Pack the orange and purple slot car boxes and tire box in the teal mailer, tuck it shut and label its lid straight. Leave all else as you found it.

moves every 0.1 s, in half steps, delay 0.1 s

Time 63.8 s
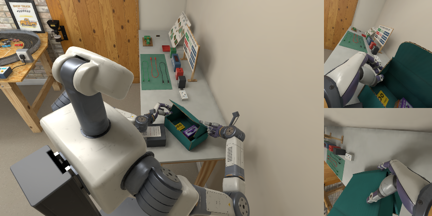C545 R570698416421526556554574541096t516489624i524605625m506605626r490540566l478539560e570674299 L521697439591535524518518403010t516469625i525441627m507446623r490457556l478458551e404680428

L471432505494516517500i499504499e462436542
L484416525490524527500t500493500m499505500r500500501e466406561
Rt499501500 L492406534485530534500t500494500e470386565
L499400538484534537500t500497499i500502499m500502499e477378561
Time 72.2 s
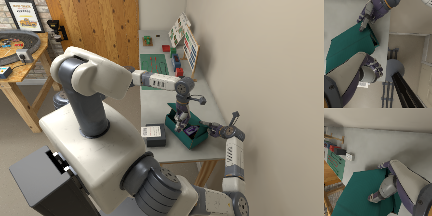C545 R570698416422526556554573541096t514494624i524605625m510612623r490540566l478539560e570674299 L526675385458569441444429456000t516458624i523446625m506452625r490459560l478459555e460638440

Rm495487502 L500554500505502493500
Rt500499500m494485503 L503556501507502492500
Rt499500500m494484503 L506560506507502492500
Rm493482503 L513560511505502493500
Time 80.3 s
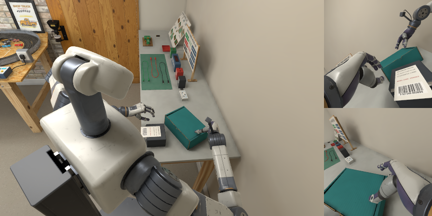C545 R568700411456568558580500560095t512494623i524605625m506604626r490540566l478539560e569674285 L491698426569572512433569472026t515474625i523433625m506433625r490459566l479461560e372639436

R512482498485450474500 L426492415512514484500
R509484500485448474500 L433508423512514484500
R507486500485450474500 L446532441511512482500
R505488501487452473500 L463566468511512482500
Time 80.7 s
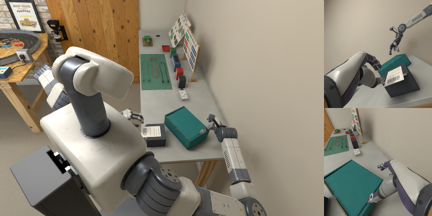C545 R571696410453581536556496583096t515490623i524605625m506604626r490540566l478539560e577663289 L475697410577563511439578485026t515474625i523433625m506433625r490459566l479461560e364636431

R505490501488454475500 L481580488508512486500
R505492501488454475500 L495556499505508493500e529538511
R504490500486454476500 L499524498e516514507
R502490499485452474500 L500504500
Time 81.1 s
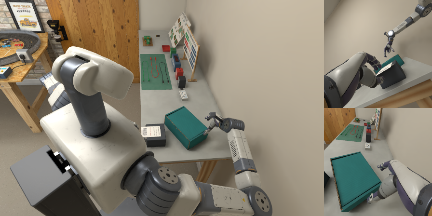C545 R572694409461591514526496596096t515490623i524605625m506604626r490540566l478539560e580657297 L470709406583554508446584494026t515474625i523433625m506433625r490459566l479461560e369645432

R503490498487452473500
R503490501488452475500
R503492501486454476500
R502492499486454476500
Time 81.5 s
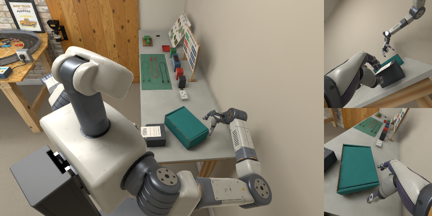C545 R573692408476597495494503600096t515490623i524605625m506604626r490540566l478539560e581652306 L470709405583554508446584494026t515474625i523433625m506433625r490459566l479461560e370645433

R502492499487454473500
R501490497487454473500
R501490497488454475500
R501492497486454476500e498470536
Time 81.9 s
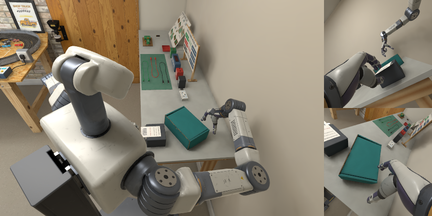C545 R574691408497598482465516592096t515490623i524605625m506604626r490540566l478539560e580648314 L470709405583554508446584494026t515474625i523433625m506433625r490459566l479461560e370645433

R501494497487460477500
R502496499492476486500
R500498500497490495500
hold
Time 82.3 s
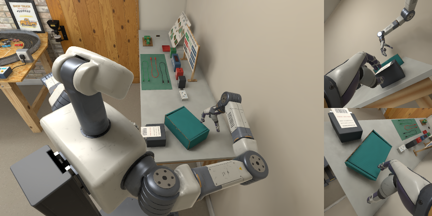C545 R575689407516596476446529579096t515490623i524605625m506604626r490540566l478539560e580643320 L470709406583554508446584494026t515474625i523433625m506433625r490459566l479461560e370645433

hold
L520500502
L537502504t500494500i500504500m500504500
L544502505
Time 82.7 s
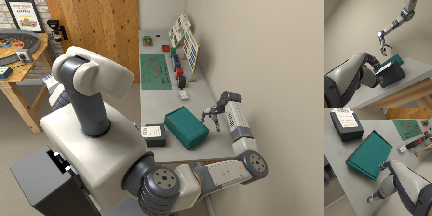C545 R575689407517596476445529578096t515490623i524605625m506604626r490540566l478539560e580643321 L471709406583554508446584494026t515474625i523433625m506433625r490459566l479461560e370645433

L537502504t500494500i500504500m500504500
L530500504t500495500i500504500m500504500
L522500501t500495500i500504500m500504500
L512500500t500495500i500505500m500504500
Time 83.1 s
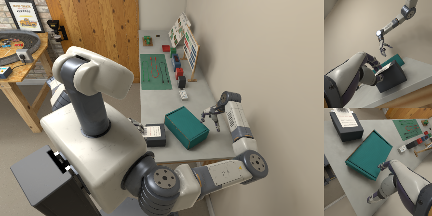C545 R575689407517596476445529578096t515490623i524605625m506604626r490540566l478539560e580643321 L479709407583554508446584494014t515467625i523438625m506438625r490459566l479461560e374649434

Lt500495500i500505500m500504500
Lt500495500i500505500m500504500
Lt500495500i500505500m500504500
Lt500495500i500501500m500505500
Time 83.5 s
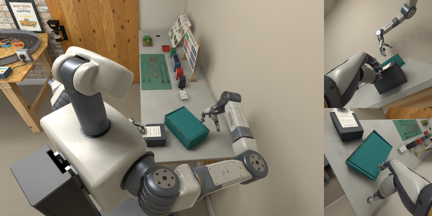C545 R575689407517596476445529578096t515490623i524605625m506604626r490540566l478539560e580643321 L480709407583555508446584494003t515461625i524444626m506443625r490459566l479461560e375650435

Lt500497499i500502499m500501500
L503500501t502480492i498509496m499507496r500500499l500500499
L500494500t504465481i496518492m499515491r500500497l501500497
L496484500t507457472i494524488m498522486
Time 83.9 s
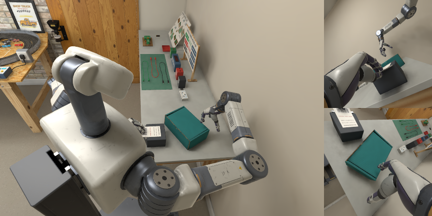C545 R575689407517596476445529578096t515490623i524605625m506604626r490540566l478539560e580643321 L480709407584554508446584494000t515458625i524445625m506444625r490459565l479461560e375650435

L487470498t506460474r500500497l501499497
L477454497r500500497l501500497
L475436496l500500498
L483422498r500500497l500500498
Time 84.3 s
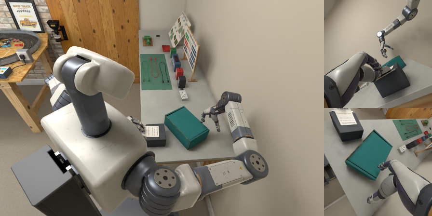C545 R576690407517596476445529578096t515490623i524605625m506604626r490540566l478539560e580643321 L478704406583555508446584494000t514455623i524447625m507445625r490459561l479461556e371645434

L498412501l500500498
L516410504500498500500t508462475r499499497l500499498
L544426509500492500500
L573454516500484500500
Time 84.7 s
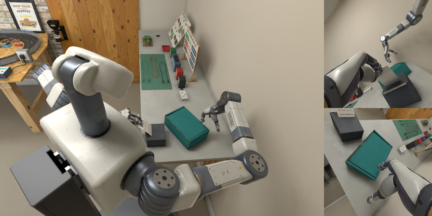C545 R575689407517596476445529578096t515490623i524605625m506604626r490540566l478539560e580643321 L477687407583555509446584494000t514455623i524447625m507445625r490459558l479461553e364635431

L601480520501478497500m498522486r500499499l500499499e584568546
L615494524502474499500e609582550
R503502501 L621500526500474500500e624582544
L621502526500474500500r500499499l500499499e629576532
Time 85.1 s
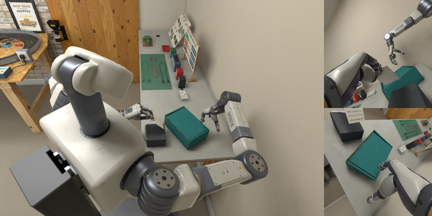C545 R575689407517596476445529578096t515490623i524605625m506604626r490540566l478539560e580643321 L495681411582554520447584487000t514455623i524447625m506445625r490458557l478459552e377644438

L618500525500472500500e635568522
L619500527501472502500e638560511
L621502526501472502500e639554501
L624502528500472500500e639548490
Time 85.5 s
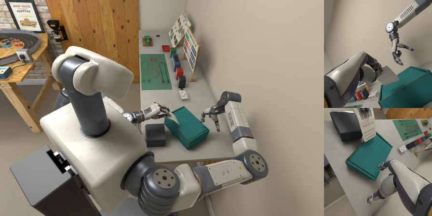C545 R575689407517596476445529578096t515490623i524605625m506604626r490540566l478539560e580643321 L518681416577555533450584478000t514455623i524447625m506445625r490457556l478458551e402658443

L613506525500474500500e625540481
L592516519500478500500e600532477
L557530511502484499500
L518542499
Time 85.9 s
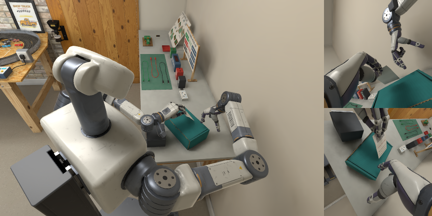C545 R576690407517596476445529578096t515490623i524605625m506604626r490540566l478539560e580643321 L539682422570555545454583470000t514455623i524447625m506445625r490457556l478458551e426665440

L490552490
L478552485
L480548486e490518490
L485546490
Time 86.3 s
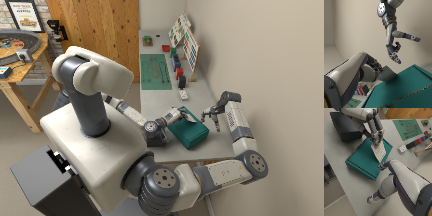C545 R575689407517596476445529578096t515490623i524605625m506604626r490540566l478539560e580643321 L540691420569554548456584469000t514455623i524447625m506445625r490457556l478458551e428671436

L493536495t509463476i494523487m498522485
hold
hold
hold
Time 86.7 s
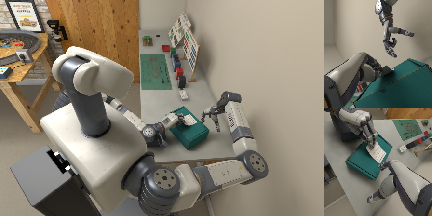C545 R575690407517596476445529578096t515490623i524605625m506604626r490540566l478539560e580643321 L538698419569554548456584469000t515455623i524447625m507445625r490457556l478458551e427673435

hold
L500500500
hold
L498500501
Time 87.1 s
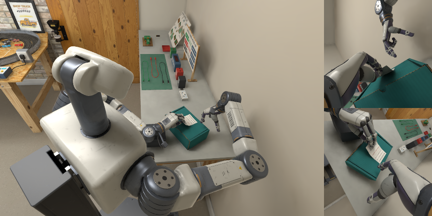C545 R575689407517596476445529578096t515490623i524605625m506604626r490540566l478539560e580643321 L538698419569554548456584469000t515455623i524447625m507445625r490457556l478458551e427673435

hold
hold
hold
R482510522 L500500500496498498500
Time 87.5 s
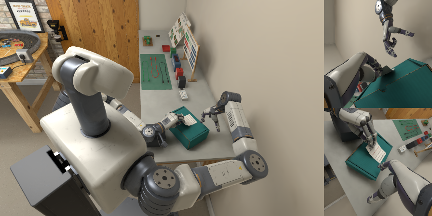C545 R575689407517596476445529578096t515490623i524605625m506604626r490540566l478539560e580643321 L538698419569554548456584469000t515455623i524447625m507445625r490457556l478458551e427673435

R462520542 L500500500493496495500
R451526556 L498500501490496494500
R451526556500502500500 L499500503490496494500
R459526549
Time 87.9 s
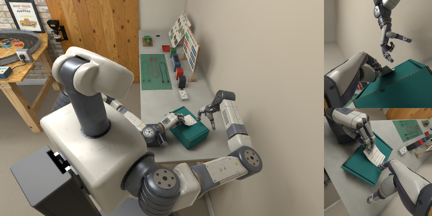C545 R570692413517596476445529578096t515490623i524605625m506604626r490540566l478539560e577644327 L538698419569554547458584465000t515455623i524447625m507445625r490457556l478458551e427674434

R468526537
R482528522 L499500498500498500500
R490528510 Lm497523484
R490520499
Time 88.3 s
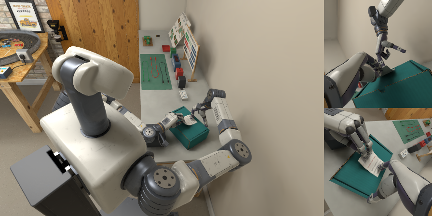C545 R563698421516596476446529579096t515490623i524605625m506604626r490540566l478539560e572647334 L538698419570555547460583462000t515455623i524447625m507445625r490457556l478458551e427675433

R484512488 L500500500
R480510481
R480510481m501503500e508500486
Rm502503500
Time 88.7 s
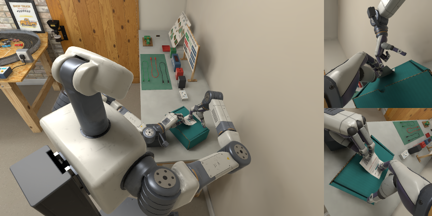C545 R560699420516596477446528579096t515490623i524605625m505603625r490540566l478539560e572648333 L538698419569555547460583462000t515455623i524447625m507445624r490457556l478458551e427675433

R493508492
Rm503503500
Lt509464477
Rm503504500
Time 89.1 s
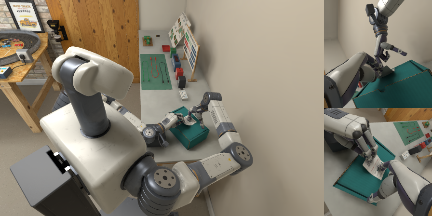C545 R559699419516596477446528579096t515490623i524605625m505603625r490540566l478539560e573648332 L538698419569555547460583462000t515455623i524447625m507445624r490457556l478458551e427675433

Rm503504500 Lt505480491i497512495m499512493
L501500502498500501500t500499500i500500501m500501500
Rm503504500 L502500503494500506500t500502500i500498500m500498500
L504500502491500512500t500504500i500496500m499496500
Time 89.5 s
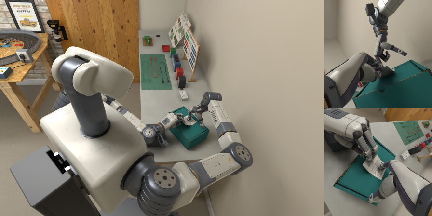C545 R559699419516596477446528579096t515490623i524605625m506604625r490540566l478539560e573648332 L538698419569555546460583461000t515456624i524446626m507444625r490457556l478458551e427675433

L504500502488500519500t500512500i501488500m500490500r500501502l500501501
L504500502483500523500t500514500i500491500m499491500r500503503l500500503e509478516
L505500504481500527500t501514500i500496499m499497500r500502506l500501503
L504502502478500531500t501510500r500501504l501502506
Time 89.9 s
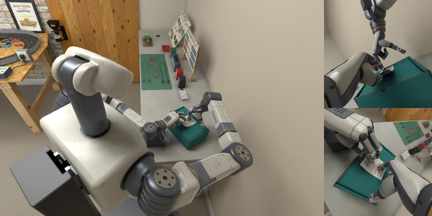C545 R559699419516596477446528579096t515490623i524605625m507604625r490540566l478539560e573648332 L538698420561568541450573454018t514468624i524436626m507435625r490459558l478459553e427673435

L503502501478502533500i500501500r500500503
L499500498478502533500t501503501r500500502l500500503
Rm500504501 L495500496483500526500r500500502l500500502
Rm499503501 L491500492488500516500t500500501r500500502
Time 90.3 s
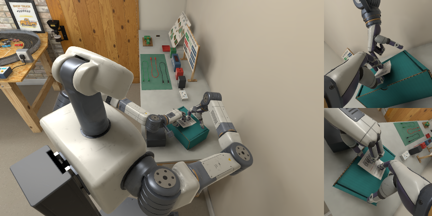C545 R558699419516596477446528579096t515490623i524605625m509605625r490540566l478539560e573648332 L538700419545584529436553445022t515474624i524437625m506437625r490460563l478460558e430668438

Rm498503501 L487500489r500500502e500492504
Rm497503500 L483498491t500497500r500500502
L487500494t500496500
hold
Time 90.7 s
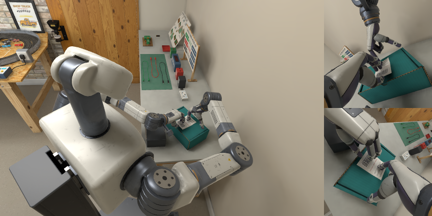C545 R558699419516596477445528579096t515490623i524605625m508605626r490540566l478539560e573648331 L535699417541587526434549443021t515472624i524437625m506437625r490460565l478461559e430666439

R504510500m498503500
Rm497503500
hold
hold
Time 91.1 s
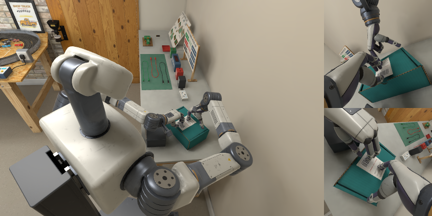C545 R558699419516596477445528579096t515490623i524605625m507605625r490540566l478539560e573648332 L534699417541587527434549443018t516470625i524437625m506437625r490460566l478461559e430667439

hold
Rm497503500
L504504502
hold
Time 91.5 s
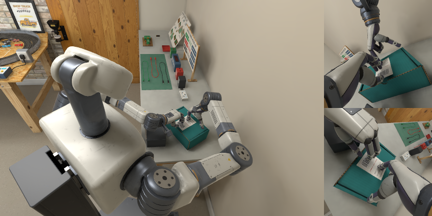C545 R558699419516596477445528579096t515490623i524605625m507605625r490540566l478539560e573648332 L534699417541587527434549443018t516470625i524437625m506437625r490460566l478461559e430667439

L502502503
hold
hold
L487500533504504500500
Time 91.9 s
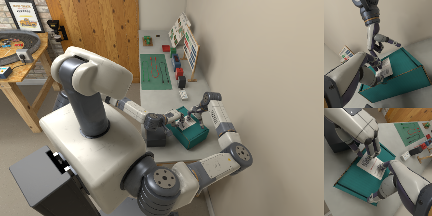C545 R558699419516596477445528579096t515490623i524605625m506605625r490540566l478539560e573648332 L534700417541587527434549443018t516470625i524437625m506437625r490460566l478461559e430667439

L472500564509508500500
Rm498502500 L466500577511508499500e430462526
R500510500 L469504566509508500500
R487510498 L481518543
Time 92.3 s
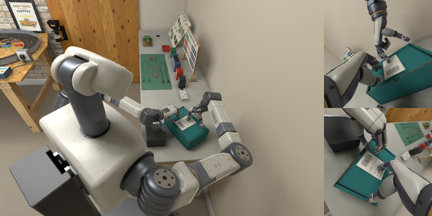C545 R558699419516596477445528579096t515490623i524605625m506605625r490540566l478539560e573648332 L529699428543585530432552449018t515470625i524437625m506437625r490460566l478461559e421663442

R472510495m499502500 L493532520503502501500
R459510489 L500526504
R455508482497498499500m501504500
R455508473m502504500 L501508502500500500500
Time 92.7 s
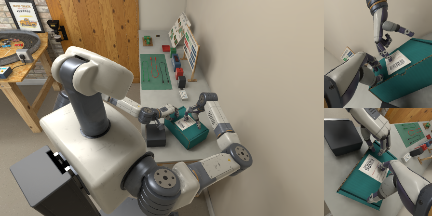C545 R552700418516596477446528579096t515490623i524605625m503603625r490540566l478539560e573649331 L527703432543585531431553451015t516467624i524437625m506437625r490460566l478461559e416661443

R453508469 Lt499504501
R452508468m503505500 Lt499505501
R457504469
R484492484m504505499 Lt499506501
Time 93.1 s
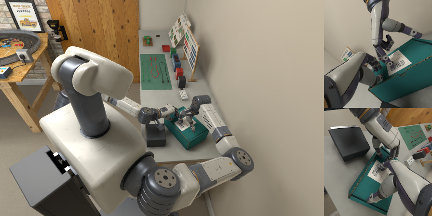C545 R544700412517596478446528579096t515490623i524605625m504603626r490540566l478539560e574651328 L528703431544585531431553451015t515467624i524437625m506437625r490460566l478461559e416661442

R514480501m504505499 Lt499507501
R552478519m505503499
R577482530m504500500 Lt500509502
R591490531m501496500
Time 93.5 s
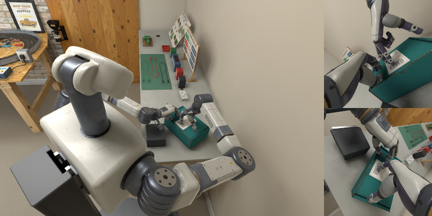C545 R549697413517596476445529578096t515490623i524605625m508609625r490540566l478539560e575649328 L528703432544585531431553451015t515466623i524437625m506437625r490460566l478461559e416661442

R586502529m499496500 Lt499510502
R563514522m498497500 Lt499510502
R532526507 Lt500511503
R493522488e506504490
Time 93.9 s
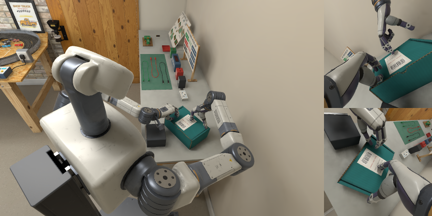C545 R562698417516596476445529578096t515490623i524605625m508605625r490540566l478539560e574647331 L528703432544585531431553451015t515467623i524437625m506437625r490460566l478461559e416661442

R469510474 Lt500511503
R455510466m500500501 Lt500512502
R452508465497500499500 Lt500513502
R450508464
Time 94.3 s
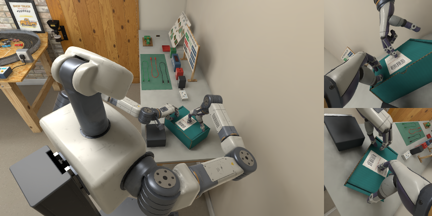C545 R557700413517596478445528579096t515490623i524605625m505603625r490540566l478539560e575648327 L528702432544584531431554451015t515467624i524437625m506437625r490460566l478461559e416662442

R450508464 Lt500513502
R449508463 Lt500514502
R452508465m502502500
R468508477 Lt500515502
